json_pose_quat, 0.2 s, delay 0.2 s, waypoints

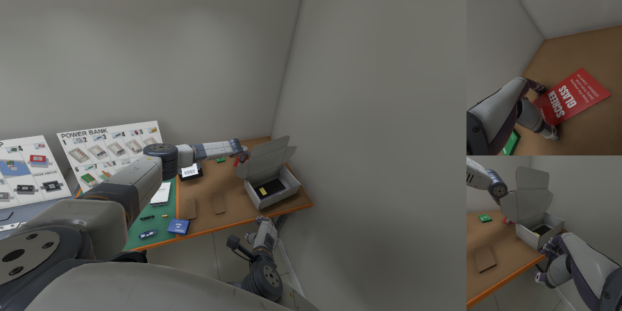R 338 19 102, 34 39 -86, 89 -42 17, 40, tips 15 20 124, 21 74 125, 4 74 125, -12 75 122, -27 77 109. L 715 163 14, 1 0 -100, -100 4 -1, 95, tips 15 9 124, 24 -102 126, 6 -102 125, -10 -40 66, -21 -39 59. Base. Camera 125 25 692, 66 22 -72, 31 -95 0
{"right": {"position": [0.338, 0.019, 0.102], "rotation": [0.068, -0.801, -0.534, -0.260], "gripper": 0.040, "thumb": [0.015, 0.020, 0.124], "index": [0.021, 0.074, 0.125], "middle": [0.004, 0.074, 0.125], "ring": [-0.012, 0.075, 0.122], "little": [-0.027, 0.077, 0.109]}, "left": {"position": [0.715, 0.163, 0.014], "rotation": [0.003, -0.692, 0.722, -0.003], "gripper": 0.095, "thumb": [0.015, 0.009, 0.124], "index": [0.024, -0.102, 0.126], "middle": [0.006, -0.102, 0.125], "ring": [-0.010, -0.040, 0.066], "little": [-0.021, -0.039, 0.059]}, "base": [0.000, 0.000, 0.000]}

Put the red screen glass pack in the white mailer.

{"right": {"position": [0.338, 0.020, 0.101], "gripper": 0.039}, "left": {"position": [0.715, 0.163, 0.012], "rotation": [0.001, -0.696, 0.718, 0.000], "gripper": 0.083, "thumb": [0.015, 0.001, 0.124], "index": [0.024, -0.097, 0.125], "middle": [0.006, -0.095, 0.125], "little": [-0.021, -0.039, 0.060]}}
